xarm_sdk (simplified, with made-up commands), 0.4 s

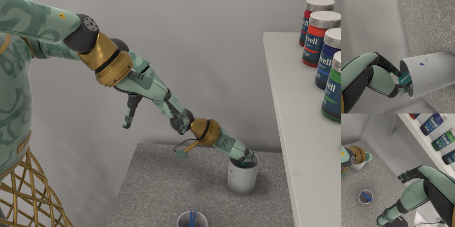R 419 -33 318, 0 0 -100, 100 0 0, 81, tips 13 -10 103, 18 89 104, 3 90 105. L 613 137 104, 50 53 -68, -77 64 -7, 10, tips 13 -23 105, 13 -52 105, 5 -38 53. Camera 517 -499 669, -12 81 -57, 99 11 -4
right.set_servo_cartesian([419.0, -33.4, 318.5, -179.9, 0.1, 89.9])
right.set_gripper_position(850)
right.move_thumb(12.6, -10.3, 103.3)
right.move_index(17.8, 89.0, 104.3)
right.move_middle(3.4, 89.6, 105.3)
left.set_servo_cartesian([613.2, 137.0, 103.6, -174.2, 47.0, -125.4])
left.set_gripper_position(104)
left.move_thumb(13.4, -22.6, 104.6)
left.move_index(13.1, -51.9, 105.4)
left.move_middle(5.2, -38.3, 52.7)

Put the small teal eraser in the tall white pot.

right.set_servo_cartesian([418.8, -33.5, 318.5, -180.0, 0.1, 90.0])
left.set_servo_cartesian([613.3, 137.3, 94.4, -174.2, 46.9, -125.5])
left.set_gripper_position(0)
left.move_thumb(15.8, -44.7, 97.4)
left.move_index(16.3, -32.0, 97.2)
left.move_middle(5.1, -37.8, 53.0)
